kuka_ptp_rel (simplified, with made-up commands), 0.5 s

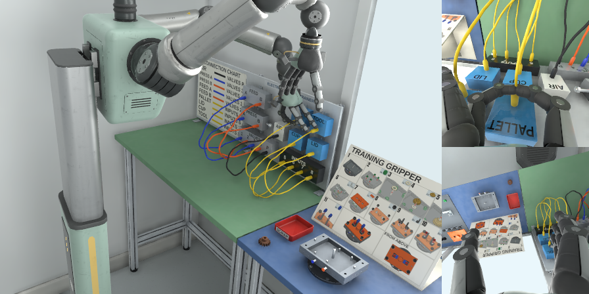R joints 151 43 -136 108 -80 39 50, 476 -313 1337, 0 0 -100, 0 100 0, 126, tips 0 -75 145, 23 74 147, 0 74 147, -23 74 147. L joints 102 -6 -121 53 -60 22 73, 678 -45 1120, 17 -9 -98, -12 99 -12, 0, tips 0 9 127, 23 -103 129, 0 -3 128, -23 -103 129. Torso joints 912. Base. Camera -312 -1207 1707, 46 78 -42, 88 -48 6

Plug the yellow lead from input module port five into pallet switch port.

R: PTP_REL {A1 0.44, A2 0.40, A3 0.07, A4 0.62, A5 -0.17, A6 -0.06, A7 0.22}
L: PTP_REL {A1 0.90, A2 1.22, A3 1.53, A4 3.67, A5 -0.53, A6 -1.86, A7 1.62}
L: GRIP(29.4)
L: SET_thumb({thumb_x 0.0, thumb_y 29.7, thumb_z 12.4})
L: SET_index({index_x 0.0, index_y 2.2, index_z 2.1})
L: SET_middle({middle_x 0.0, middle_y -43.9, middle_z 18.4})
L: SET_ring({ring_x 0.0, ring_y 0.6, ring_z 1.0})
SET_base({forward 0.3, left 0.1, turn_left 0.02})
